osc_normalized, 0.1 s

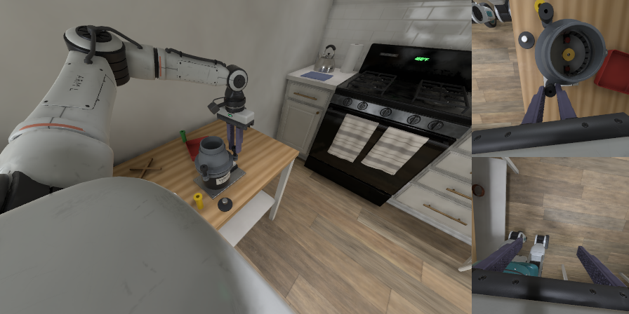R 313 -202 355, 0 0 -100, 0 -100 0, 128. L 476 408 170, 0 0 -100, -9 100 0, 25. Base. Head 45 42. Camera 130 59 563, 53 52 -67, 71 -71 0

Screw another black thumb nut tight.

[0.000, 0.000, 0.000, 0.000, 0.000, 0.000, -1.00, -0.002, -0.002, 0.000, 0.000, 0.000, 0.000, 1.00, 0.000, 0.000, 0.000, 0.000, 0.000]
